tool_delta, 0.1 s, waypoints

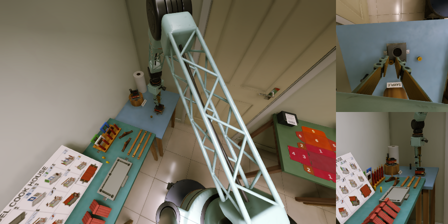R -96 857 711, 0 100 0, -52 0 -85, 26. Camera 944, 0 82 57, 100 0 0

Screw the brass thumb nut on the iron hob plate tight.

R507496500499500500499
